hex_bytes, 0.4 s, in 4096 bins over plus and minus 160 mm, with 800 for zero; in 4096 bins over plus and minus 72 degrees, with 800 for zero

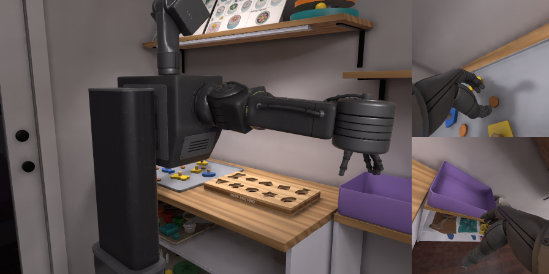R 426 262 883, 0 100 0, 97 0 24, 81, tips 13 -10 103, 18 89 104, 3 90 105, -11 90 102, -24 88 86. L -18 422 1674, -1 100 0, -26 0 -96, 37, tips 12 -15 105, 20 -64 105, 6 -64 106, -9 -34 55, -18 -33 50. Base. Camera 480, 0 18 98, 100 1 0

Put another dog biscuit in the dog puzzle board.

8008008008008008000008008008008008008008008008008008008008008008007F880790D8008008008CC800800800800800800800800800800800800800800800800800800
